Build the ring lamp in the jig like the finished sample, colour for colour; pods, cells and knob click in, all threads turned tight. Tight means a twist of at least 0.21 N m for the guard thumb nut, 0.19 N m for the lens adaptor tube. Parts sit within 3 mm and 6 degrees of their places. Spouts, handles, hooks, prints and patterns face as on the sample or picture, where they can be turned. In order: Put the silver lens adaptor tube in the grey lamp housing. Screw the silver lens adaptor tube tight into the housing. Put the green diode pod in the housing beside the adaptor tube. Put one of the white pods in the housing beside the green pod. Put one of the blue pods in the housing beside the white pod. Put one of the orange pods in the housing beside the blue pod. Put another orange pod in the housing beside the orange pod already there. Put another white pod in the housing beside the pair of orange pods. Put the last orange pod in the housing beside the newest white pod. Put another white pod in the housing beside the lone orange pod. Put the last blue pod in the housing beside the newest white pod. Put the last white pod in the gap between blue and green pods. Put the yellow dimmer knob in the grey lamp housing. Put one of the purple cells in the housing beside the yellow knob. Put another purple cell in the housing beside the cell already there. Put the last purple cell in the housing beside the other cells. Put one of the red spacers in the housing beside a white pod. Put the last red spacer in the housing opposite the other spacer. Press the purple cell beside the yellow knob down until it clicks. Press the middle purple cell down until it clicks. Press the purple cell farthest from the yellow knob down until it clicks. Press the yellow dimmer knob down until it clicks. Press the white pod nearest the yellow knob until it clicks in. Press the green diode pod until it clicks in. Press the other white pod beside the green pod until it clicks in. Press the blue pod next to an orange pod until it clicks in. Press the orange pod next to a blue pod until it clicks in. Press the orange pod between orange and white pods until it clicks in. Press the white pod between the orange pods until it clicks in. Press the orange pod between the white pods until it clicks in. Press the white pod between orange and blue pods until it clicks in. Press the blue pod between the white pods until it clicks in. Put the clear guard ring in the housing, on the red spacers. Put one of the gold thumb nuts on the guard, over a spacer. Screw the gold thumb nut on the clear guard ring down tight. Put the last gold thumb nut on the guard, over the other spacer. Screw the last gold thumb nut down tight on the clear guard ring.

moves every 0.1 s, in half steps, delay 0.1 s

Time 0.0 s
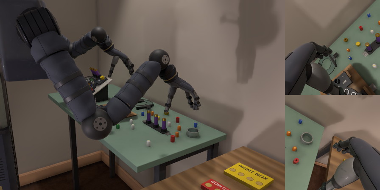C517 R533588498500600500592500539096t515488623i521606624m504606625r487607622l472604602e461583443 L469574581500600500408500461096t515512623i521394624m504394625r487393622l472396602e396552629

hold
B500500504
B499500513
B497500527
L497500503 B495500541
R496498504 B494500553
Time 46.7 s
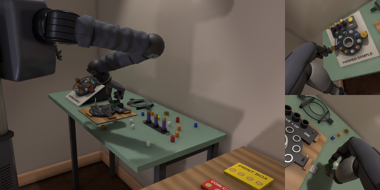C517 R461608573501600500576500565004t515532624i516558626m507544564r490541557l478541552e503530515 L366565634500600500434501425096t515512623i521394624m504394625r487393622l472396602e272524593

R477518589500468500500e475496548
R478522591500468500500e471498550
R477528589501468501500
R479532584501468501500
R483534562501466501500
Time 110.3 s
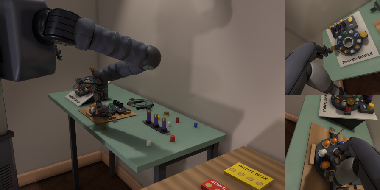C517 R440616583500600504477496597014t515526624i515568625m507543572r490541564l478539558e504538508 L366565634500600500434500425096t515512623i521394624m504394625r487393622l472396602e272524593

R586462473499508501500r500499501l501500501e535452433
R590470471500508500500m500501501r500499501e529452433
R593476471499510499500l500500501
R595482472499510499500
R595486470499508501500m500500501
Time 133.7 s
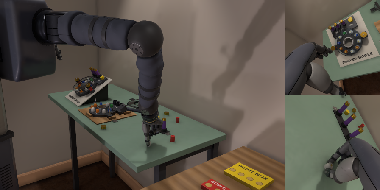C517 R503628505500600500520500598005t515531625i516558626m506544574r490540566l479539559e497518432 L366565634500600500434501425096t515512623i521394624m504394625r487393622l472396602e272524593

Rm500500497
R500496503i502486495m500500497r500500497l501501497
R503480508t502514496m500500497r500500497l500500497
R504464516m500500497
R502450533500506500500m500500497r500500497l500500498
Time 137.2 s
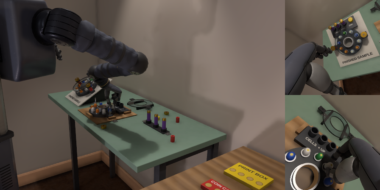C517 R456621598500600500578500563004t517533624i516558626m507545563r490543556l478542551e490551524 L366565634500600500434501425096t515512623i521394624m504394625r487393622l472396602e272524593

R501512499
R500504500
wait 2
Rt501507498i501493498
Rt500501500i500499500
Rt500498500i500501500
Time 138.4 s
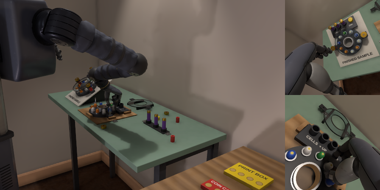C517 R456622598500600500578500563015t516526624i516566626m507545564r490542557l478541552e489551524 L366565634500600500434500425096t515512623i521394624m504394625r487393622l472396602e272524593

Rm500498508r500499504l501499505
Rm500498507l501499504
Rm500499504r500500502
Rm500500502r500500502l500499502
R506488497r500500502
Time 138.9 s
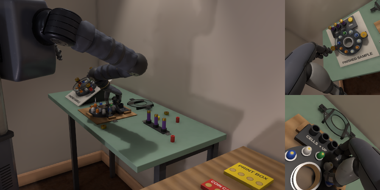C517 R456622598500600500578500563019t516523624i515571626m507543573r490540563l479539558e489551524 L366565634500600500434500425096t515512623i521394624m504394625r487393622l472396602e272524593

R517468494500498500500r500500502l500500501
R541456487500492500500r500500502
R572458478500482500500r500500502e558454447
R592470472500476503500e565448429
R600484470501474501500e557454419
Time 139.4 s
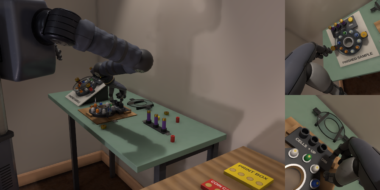C517 R467614594501600500572500569019t516523624i515571626m507543574r490540566l478539559e500542513 L366565634500600500434501425096t515512623i521394624m504394625r487393622l472396602e272524592

R600494467500472500500e546462419
R599500468500472500500e538466419
R599504471500474500500e529468428
R599510468500474500500
R599514468500474500500
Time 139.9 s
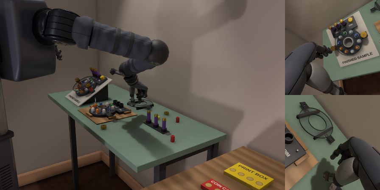C517 R494614585500600500553500585019t516523624i515571626m507543574r490540566l478539559e510533493 L366565634500600500434501425096t515512623i521394624m504394625r487393622l472396602e272523592

R597520470500474500500
R585524474500472500500
R561526481501472501500
R537518491501480501500e503484503
R516508496500490500500
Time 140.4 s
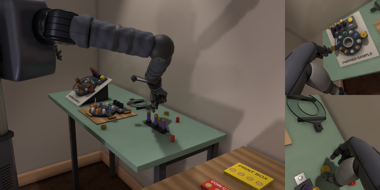C517 R515619578499600500530500595019t516523624i515571626m507543574r490540566l478539559e511529487 L366565634500600500434501425096t515512623i521394624m504394625r487393622l472396602e272523592

R503500500
hold
hold
hold
R499516501
R499532501
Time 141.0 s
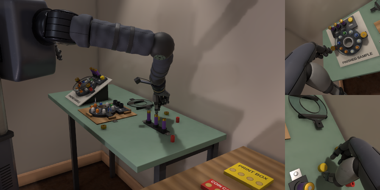C517 R516620578500600500528500596019t516523624i515571626m507543574r490540566l478539559e511529488 L366565634500600500434501425096t515512623i521394624m504394625r487393622l472396602e272524593

R499538501
R500532500
R500524500
R500514500501500499500
hold
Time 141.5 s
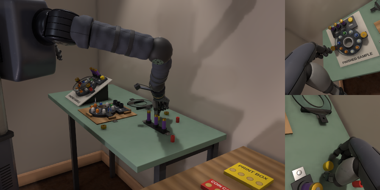C517 R516628578500600500528500596019t516523624i515571626m507543574r490540566l478539559e510534490 L366565634500600500434501425096t515512623i521394624m504394625r487393622l472396602e272524593

R500502500
hold
hold
Rt500504500i500494500
Rt500505500i500493500
Rt500505500i500493499
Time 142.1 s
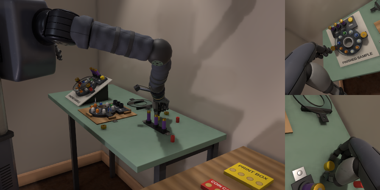C517 R516629578500600500528500596014t516526624i515567626m507543574r490540566l478539559e510534490 L366565634500600500434500425096t515512623i521394624m504394625r487393622l472396602e272524593

Rt499505500i500493499
Rt499504500i500493500
Rt500503499i500496499
Rt501508497i501492497m500500498r500500498l500500498
Rt502514496i502487495m500500497r500500497l501500497
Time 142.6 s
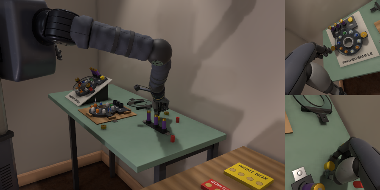C517 R516629578500600500528500596010t515528624i515562625m507543573r490540565l478539559e510534490 L366565634500600500434501425096t515512623i521394624m504394625r487393622l472396602e272524593

R499496499t502515496m500500497
R496476501i502487496m500500497r500500497l501501497
R486454509m500500497r500500497
R459446522m500500497l500500498e504480504
R430452534m500500497r500500497l500500498e500488517
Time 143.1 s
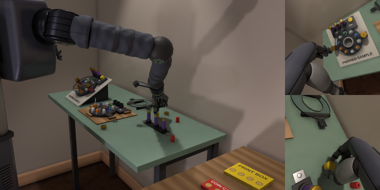C517 R512621580500600500528500596009t515529624i515562625m507544568r490540561l479540555e511531489 L366565634500600500434501425096t515512623i521394624m504394625r487393622l472396602e272523593

R414466544e495502534
R410480546m500500497r500501497l500501498
R410488546
R408494545m500500497l500501498
R407502546m500501498r499501499e476522564
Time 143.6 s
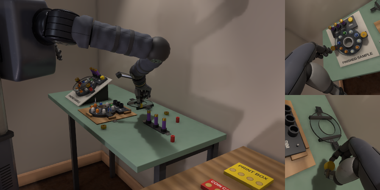C517 R489616593500600500528500596009t515529624i515562625m507544565r490541557l478541552e508534500 L366565634500600500434500425096t515512623i521394624m504394625r487393622l472396602e272523593

R411508544
R430512537
R451516524r500501499l500501499
R476512510
R493504501
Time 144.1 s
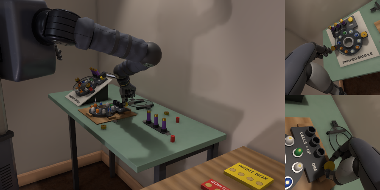C517 R472619601500600500528500596009t515529624i515562625m507545563r490542556l478542551e502540512 L366565634500600500434500425096t515512623i521394624m504394625r487393622l472396602e272524593

hold
hold
R499506501
R499512501
R499514501
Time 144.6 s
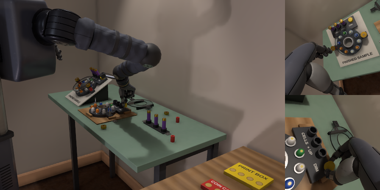C517 R472620601500600500528500596009t515529624i515562625m507545563r490542556l478542550e502541512 L366565634500600500434501425096t515512623i521394624m504394625r487393622l472396602e272524593

R500514500
R500514500
R500514500
hold
hold
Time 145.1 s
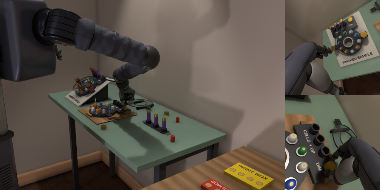C517 R472623601500600500528500596009t515529624i515562625m507545563r490542556l478542550e501543512 L366565634500600500434500425096t515512623i521394624m504394625r487393622l472396602e272524593

hold
Rt501507498i501493498
Rt499500500i500499500
Rt500498500i500501500
Rt500497500i500503500
Rt500497500i500503500
hold
Rt500499500i500503500m500499504r500498502l500499501
Rm500499507r500498506l501498505
R506492491t500501500m499499507r500500505l500498504
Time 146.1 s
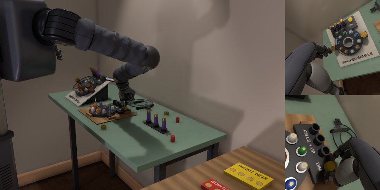C517 R472623601500600500528500596016t515525624i515567625m507544565r490541557l478541551e501543512 L366565634500600500434500425096t515512623i521394624m504394625r487393622l472396602e272524593

R518476479m499500503r500500504l501498506
R535466462m500500502r500500502e529466459
R552464442m500500502r500500502l501500504
R562468429r500500502l500500502
R565472426m500500502r500500502
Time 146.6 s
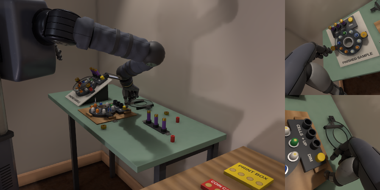C517 R481616591500600500528500596015t515526624i515568625m506543571r490541563l479539558e508535499 L366565634500600500434500425096t515512623i521394624m504394625r487393622l472396602e272524593

R565474426m500500502r500500502l500500501
R565478426r500500502e518462416
R565484426m500501502e512462419
R566488425r500499501
R558496433
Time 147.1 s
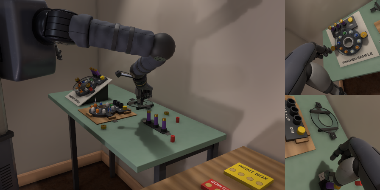C517 R498610571500600500528500596015t515526624i515568625m506543574r490541566l478539560e512526476 L366565634500600500434500425096t515512623i521394624m504394625r487393622l472396602e272523592

R545502449
R527506470
R510504487
R501502499
R500500500
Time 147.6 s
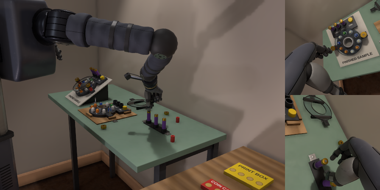C517 R506611561500600500528500596016t515526624i515568625m507544574r490540566l478539560e511524468 L366565634500600500434500425096t515512623i521394624m504394625r487393622l472396602e272523592

hold
R499504504
R494514517
R493522521
R494526517
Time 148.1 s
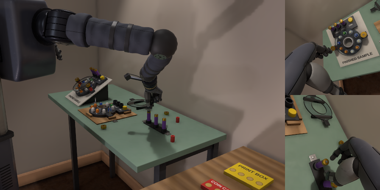C517 R505613564500600500528500596016t515526624i515568625m507544574r490540566l478539560e512526471 L366565634500600500434501425096t515512623i521394624m504394625r487393622l472396602e272523592

R497530509
R499530501
R500524497
R500512500
hold
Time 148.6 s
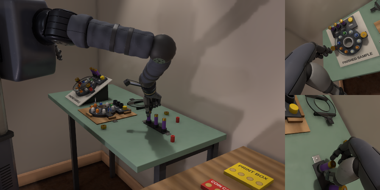C517 R505620565500600500528500596016t515526624i515568625m507544574r490540566l478539560e511530474 L366565634500600500434501425096t515512623i521394624m504394625r487393622l472396602e272523593

hold
hold
Rt500505500i500495500
hold
Rt500505500i500495500
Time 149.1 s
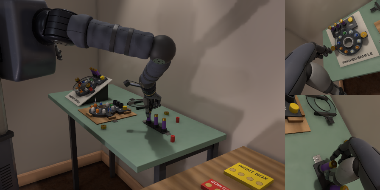C517 R505620565500600500528500596011t515529624i515565626m507544574r490540566l478539560e511530474 L366565634500600500434501425096t515512623i521394624m504394625r487393622l472396602e272523593

Rt500504500i500495500
Rt500504500i500495500
Rt500504500i501494500
Rt500503499i500496499m500500499
Rt501509497i502491497m500500497r500500498l500500498
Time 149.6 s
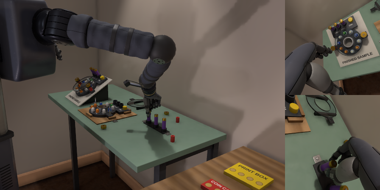C517 R505620565500600500528500596006t515531625i515561626m507544574r490540566l478539560e511530474 L366565634500600500434501425096t515512623i521394624m504394625r487393622l472396602e272523593

Rt501514495i502486495r500500497l501500497
Rt501515495i502487495m500500497r500500497
R499488499t501515495i502486495m500500497r500500497l501501497
R499464499m500500497r500500497
R493444507m500500497r500500497l500500498e504472496
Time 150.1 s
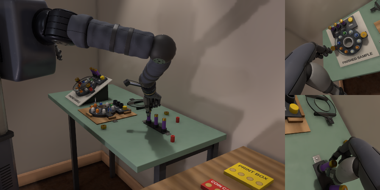C517 R505617565500600500528500596004t515533624i516560625m507544570r490540562l479540556e511528473 L366565634500600500434500425096t515512623i521394624m504394625r487393622l472396602e272523593

R482436521t501514496m500500497r500500497l500500498
R468444538
R451464556m500500497r500501497l500501498
R442480567
R437490570m500500497l500501498e495510579
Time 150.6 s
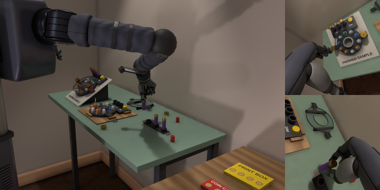C517 R495605576500600500528500596005t515533624i516560625m507544566r490541558l479541553e512526482 L366565634500600500434501425096t515512623i521394624m504394625r487393622l472396602e272523592

R437494570m500500497r500501499
R440496570
R440498570
R438502568m500501500r499501499l500501499
R438504568e469514582
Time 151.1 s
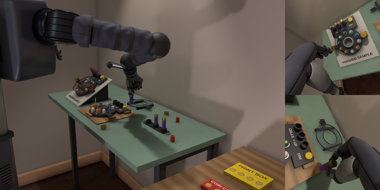C517 R479604596500600500528500596005t515533624i516560625m507545563r490542557l478541551e508530504 L366565634500600500434501425096t515512623i521394624m504394625r487393622l472396602e272523593

R440508567e465512581
R447510560
R461516543
R478512526
R492506509
